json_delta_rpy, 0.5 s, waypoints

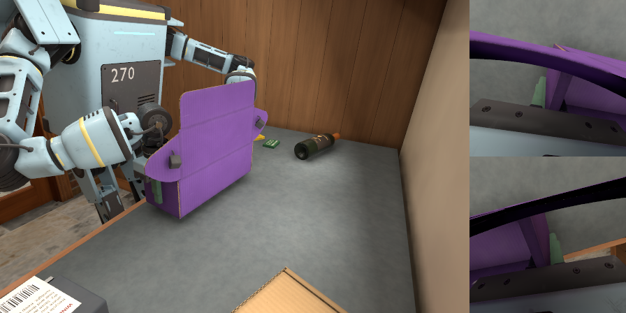R 362 -231 61, 0 0 -100, -18 -98 0, 9. L 423 99 62, 1 0 -100, -17 -98 -1, 9. Base. Camera 775 -696 450, -37 83 -41, 91 42 3

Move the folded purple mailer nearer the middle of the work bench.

{"right": {"position": {"x": 0.6, "y": -0.2, "z": -0.6}, "rotation": {"roll": 0.0, "pitch": 0.0, "yaw": -0.1}, "grip": 0.00}, "left": {"position": {"x": 0.1, "y": -1.5, "z": -0.5}, "rotation": {"roll": -0.1, "pitch": 0.1, "yaw": 0.0}, "grip": 0.00}, "base": {"forward": 1.7, "left": 12.9, "turn_left": -2.7}}
